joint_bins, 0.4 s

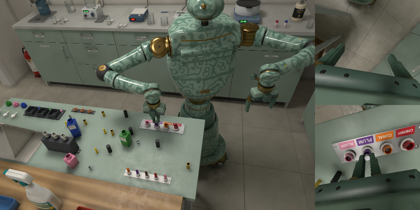R joints 44 78 -53 138 105 -105 112, 311 -315 57, 0 0 -100, 35 94 -1, 14. L joints 97 51 -91 124 123 -108 107, 399 198 132, 0 0 -100, 0 100 0, 110. Torso joints 322. Base. Camera 1125 -323 952, -72 2 -69, 12 99 -9

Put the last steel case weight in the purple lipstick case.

124 126 126 126 120 132 126 57 128 128 128 128 128 128 128 255 128 128 128 128
